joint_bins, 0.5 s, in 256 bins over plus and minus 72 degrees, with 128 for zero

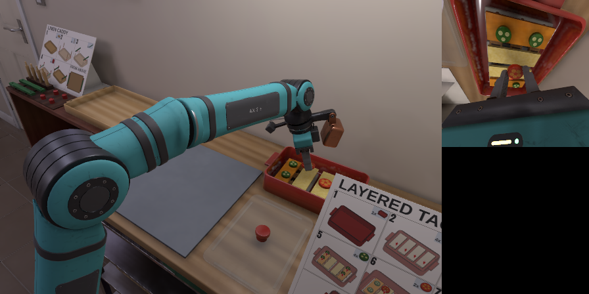R joints -8 11 86 -16 71 55, 824 48 96, 25 -23 -94, 68 73 0, 31. Camera 208 -360 620, 48 67 -57, 82 -56 3

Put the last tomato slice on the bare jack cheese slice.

128 128 131 128 125 129 67
